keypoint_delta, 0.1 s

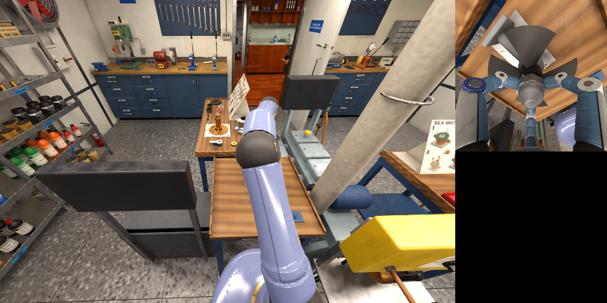R 157 516 569, 0 100 0, 32 0 -95, 40, tips 0 -28 132, 24 14 132, -25 14 133. Base. Camera 683, 0 66 76, 100 0 0

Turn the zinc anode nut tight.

R500500499493501502507500498t500499500i501500500m499500500 B500500500
